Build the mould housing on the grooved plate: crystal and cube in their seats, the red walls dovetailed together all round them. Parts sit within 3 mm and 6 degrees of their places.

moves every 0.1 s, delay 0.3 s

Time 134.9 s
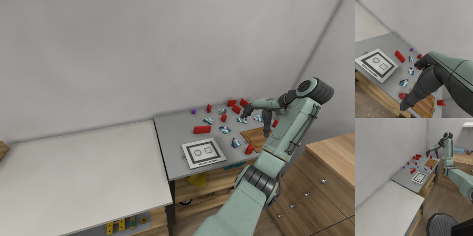C540 R587618376500600500462500592115t519487648i527625649m505626650r484626645e556615303 E476540

hold
Rm500498500
Ri497500500m500477498r500488501
Ri495500500m501448482r500451492
Ri493500499m502436455r502430465
Rm502454450r503440438
Rm502480464r504472445
Rm501495486
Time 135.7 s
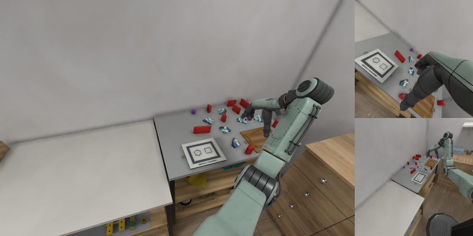C540 R587618376500600500462500592099t519487648i523624649m506585640r483592643e556615303 E476540

Rm500498492r500500491
Ri500501500m500500494
R492502504t500503501i500497500
R481505511500499500500t500507501i500494500
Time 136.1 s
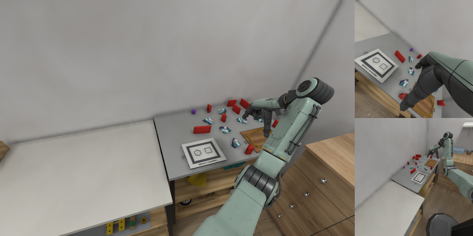C540 R587618376500600500462500592081t520487647i520621650m508553595r487548581e556615303 E476540

R468508517500498500500t500510501i500491500
R458511521500497500500t500511500i500490500
R454512522500497500500t500510500i500490500
R452511521500497500500t500510500i500489500
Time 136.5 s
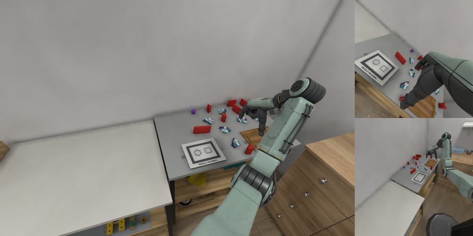C540 R582619379500600500461500592073t520492649i520615650m508553589r487548580e554616304 E476540

R451510519500498500500t500511500i500489500
R450510517500498500500t500511500i500489500
R449509516500497500500t500511500i500490500
R449509514500497500500t500510500i500490500
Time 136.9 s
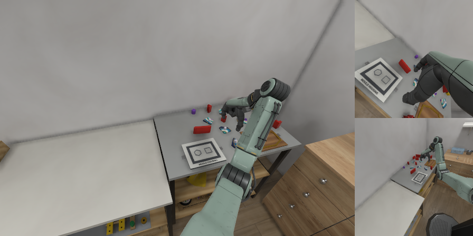C540 R562624389500600500457500590053t520505649i520602650m508553589r487548580e543622310 E476540

R448508512501497501500t500510500i500495500
R448508511501497501500t500499500i500499500
R447507509500497500500t501509499i501489498m500500499r500501498
R446507507500497500500t499500500i500498500m500500501r500500499
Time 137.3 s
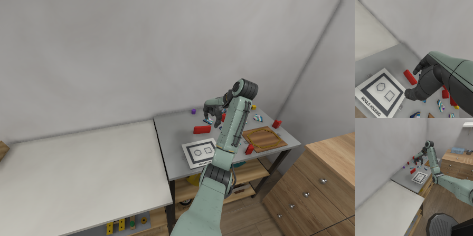C540 R539628396501600500453501589034t520518649i520589650m508553589r487548580e530627314 E476540

R446507505500497500500t499504500i499500500m500500501
R447506503500497501500t500507499i500496499m500499500
R447505501500497501500t502520496i502481496m500500496r500501497
R447505499500497500500t501500500i499501500m500499500r500500501
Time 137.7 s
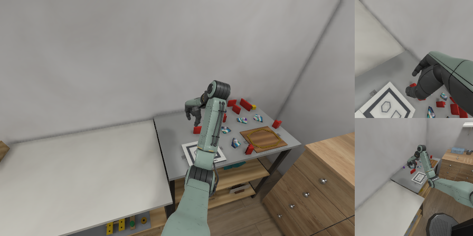C540 R516632400501600500450500586026t520524649i521584650m508553589r487548579e517632316 E476540

R446504497500497500500t499494501i498508501m500500501
R446505495500497501500t499490502i498512502
R447504494500497500500
R447503492500497500500
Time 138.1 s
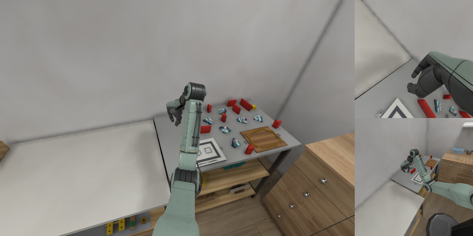C540 R492634401501600500446500584014t520532647i521578649m508552588r487548579e505635316 E476540

R447503490500497501500
R448503488500497501500
R448502486500497500500
R448502484500497500500
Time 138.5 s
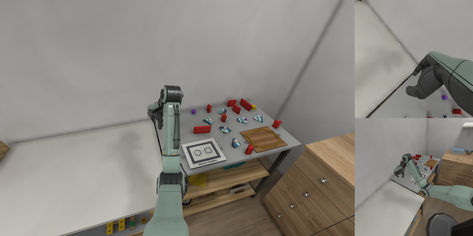C540 R469636398500600500442501582024t519526649i520586650m508552589r487548580e492638315 E476540

R449503482500497500500
R450502480500497501500
R451501479500497501500
R452501477500497500500
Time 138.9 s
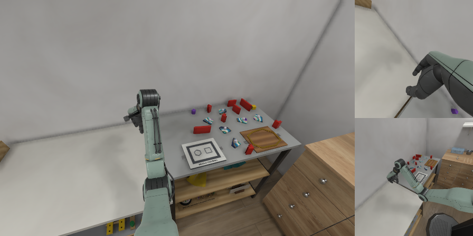C540 R445637392501600500439501579024t519526649i520586650m508552589r487548580e480640312 E476540

R453501475500497500500
R453501473500497500500
R454501472500497501500
R455500470500497501500
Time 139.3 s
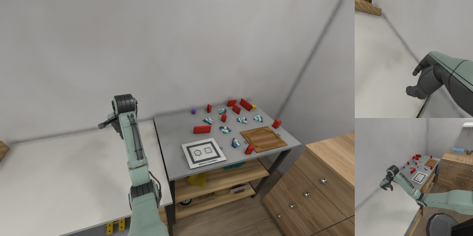C540 R424637383501600500435500576024t519526649i520586650m508552589r487548580e468642308 E476540

R457500469500497500500
R457500467500496500500
R458500466
R460500465500497501500
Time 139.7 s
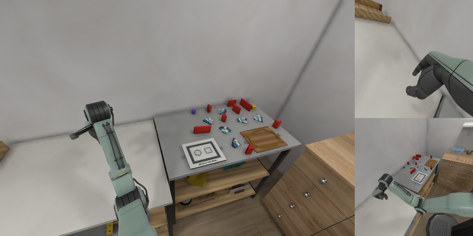C540 R403638370500600500432500573024t519526649i520586650m508552589r487548580e457643301 E476540

R465500466500497501500
R470500469500497500500
R477500475
R484500482499499500500
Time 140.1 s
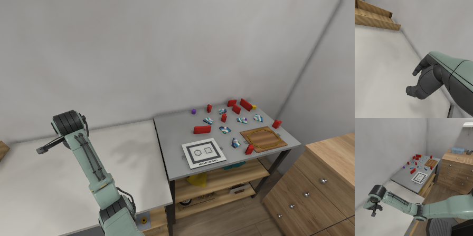C540 R385638356500600500428500570024t519526649i520586650m508552589r487548580e448644294 E476540

R490500489
hold
hold
hold
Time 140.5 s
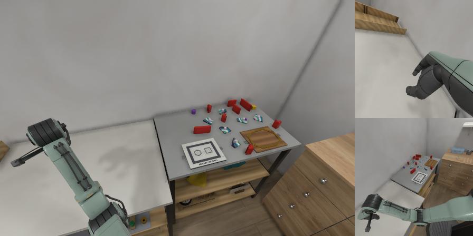C540 R375638346500600500427500568024t520526649i520586650m508552589r487548580e442644289 E476540

hold
R500500500500499500500
B500500498
B500500494
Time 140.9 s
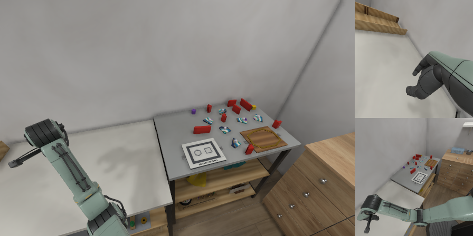C540 R375638345500600500427500568024t520526649i519586650m508552589r487548580e441644288 E476540

B500500489
B500500485
B500500482
B500500478
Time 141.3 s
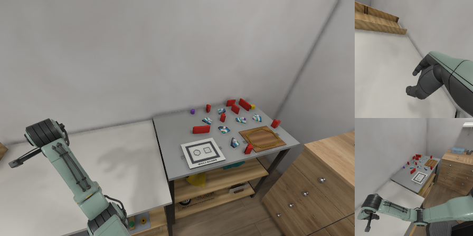C540 R375638345500600500426500567024t520526649i520586650m508552589r487548580e441644288 E476540

R501500501 B500500474
B500500470
B500500467
B500500464
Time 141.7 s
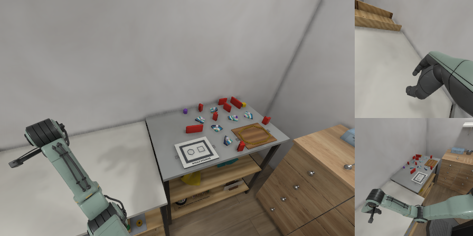C540 R375638345500600500426500567024t520526649i519586650m508552589r487548580e441644288 E476540

B500500460
B500500457
B500500454
B500500451
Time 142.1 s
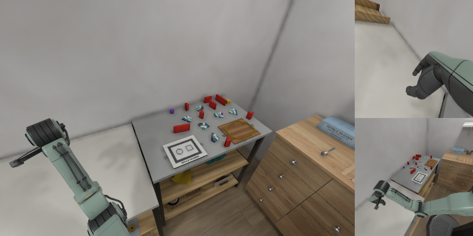C540 R375638346500600500426500567024t520526649i519586650m508552589r487548580e440644288 E476540

R501500500 B500500448
B500500445
B500500443
B500500441
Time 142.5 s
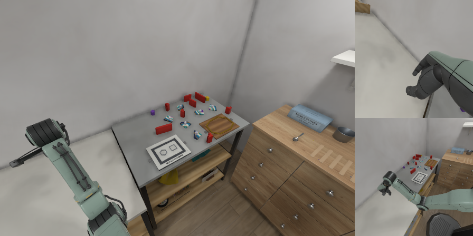C540 R375638346500600500426500567024t520526649i519586650m508552589r487548580e440644287 E476540

B500500439
R500500500500501500500 B500500436
B500500434
B500500433
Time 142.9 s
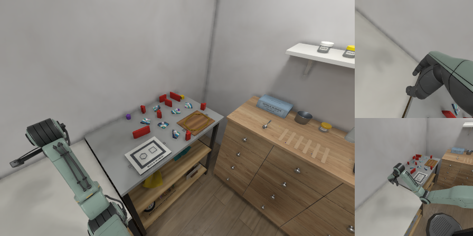C540 R375638346500600500426500567024t520526649i519586650m508552589r487548580e440644287 E476540

R501499501 B500500432
B500500431
B500500430
B500500430
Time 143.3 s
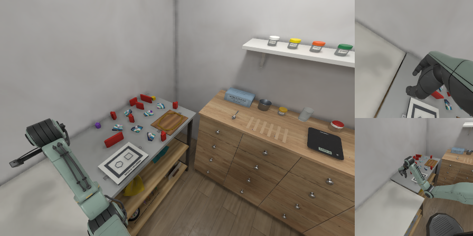C540 R375638346500600500427500568024t520526649i520586650m508552589r487548580e440644287 E476540

B500500429
B500500429
B500500429
B500500429
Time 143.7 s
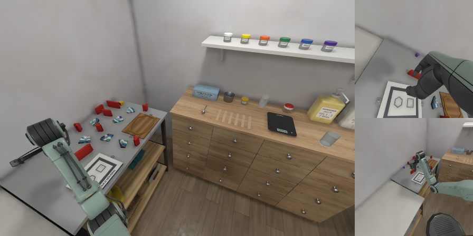C540 R375638346500600500427500568024t520526649i519586650m508552589r487548580e440644287 E476540

B500500429
B500500431
B500500432
B500500433
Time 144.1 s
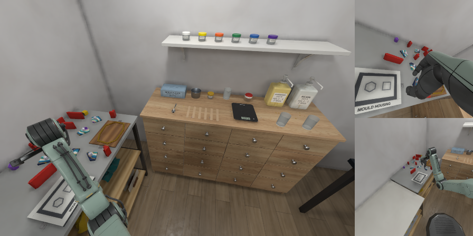C540 R375638346500600500427500568024t520526649i519586650m508552589r487548580e440644287 E476540

B500500433
B500500435
B500500437
R500500499 B500500440
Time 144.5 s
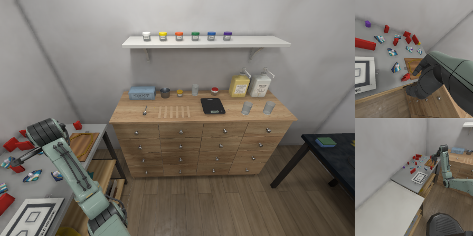C540 R375638346500600500427500568024t520526649i519586650m508552589r487548580e440644287 E476540

B500500441
B500500444
B500500446
B500500449
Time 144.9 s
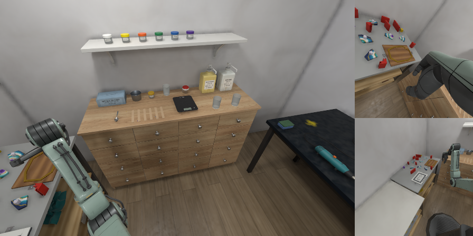C540 R375638346500600500427500568024t520526649i519586650m508552589r487548580e440644287 E476540

B500500452
B500500455
R499500499 B500500458
B500500461
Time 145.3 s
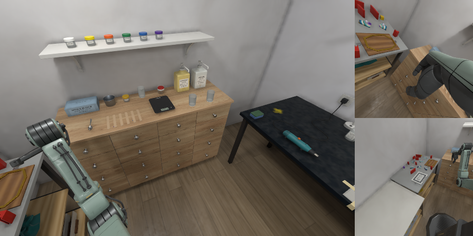C540 R375638346500600500427500568024t520526649i519586650m508552589r487548580e440644287 E476540

B500500465
B500500468
B500500472
B500500476
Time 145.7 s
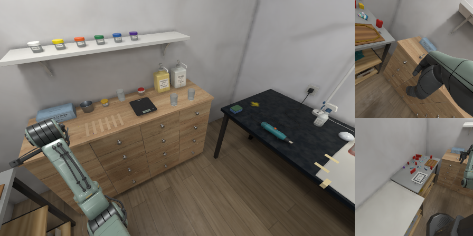C540 R375638346500600500427500568024t520526649i519586650m508552589r487548580e440644287 E476540

B500500480
B500500483
R499500499 B500500487
B500500491
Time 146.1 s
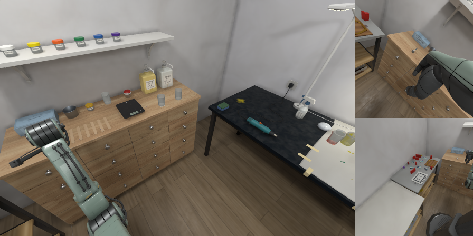C540 R375638346500600500427500568024t520526649i519586650m508552589r487548580e441644288 E476540

B500500495
hold
hold
hold
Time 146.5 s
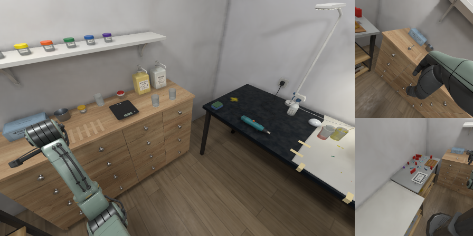C540 R375638345500600500427500568024t520526649i519586650m508552589r487548580e441644288 E476540

B501500501
B505500505
B512500510
B519500516
B525500522
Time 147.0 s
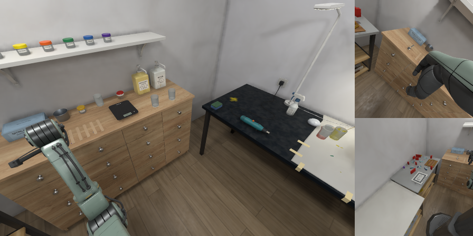C540 R375638345500600500427500568024t520526649i519586650m508552589r487548580e441644288 E476540

R499501501 B530501528
B536501533
R499500499 B541501535
B546502539
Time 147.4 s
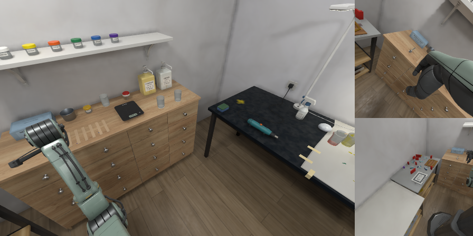C540 R375638345500600500427500568024t520526649i519586650m508552589r487548580e441644288 E476540

R499501501 B550502545
B554502547
B558503549
B560503552
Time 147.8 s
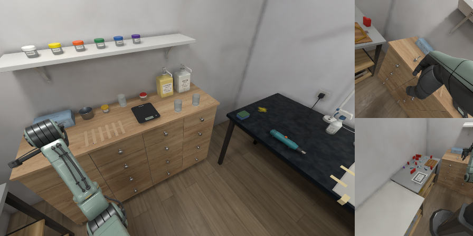C540 R375638345500600500427500568024t520526649i519586650m508552589r487548580e441644288 E476540

R499501500 B562503553
B563503554
B564503555
B564504555
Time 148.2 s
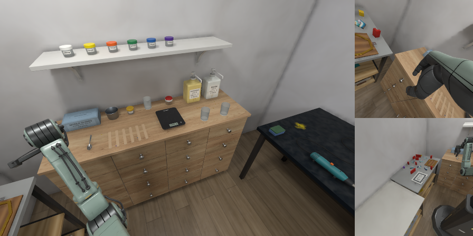C540 R375638345500600500427500568024t520526649i519586650m508552589r487548580e441644288 E476540

B564504556
B562503553
B560503550
B557503549
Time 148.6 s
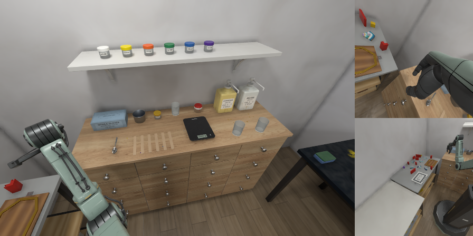C540 R375638345500600500427500568024t520526649i519586650m508552589r487548580e441644288 E476540

B554503546
B550503542
B546502539
B541502534
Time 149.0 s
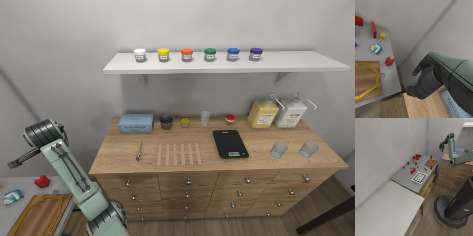C540 R375638345500600500427501568024t520526649i519586650m508552589r487548580e441644288 E476540

R501499500 B536502530
B530501525
B524501519
B518501515
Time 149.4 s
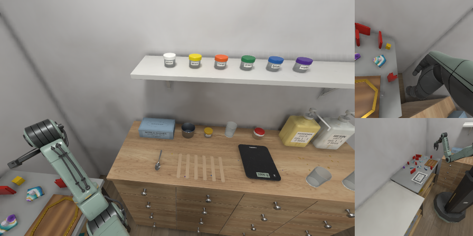C540 R375638345500600500427501568024t520526649i519586650m508552589r487548580e441644288 E476540

R502499499 B511501511
B505501505
hold
hold
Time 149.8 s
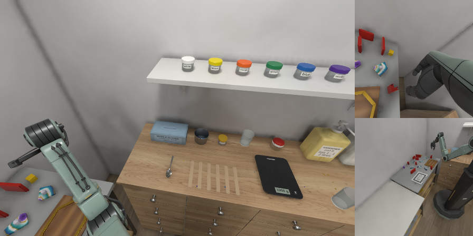C540 R375638345500600500427501568024t520526649i519586650m508552589r487548580e441644288 E476540

hold
hold
hold
hold
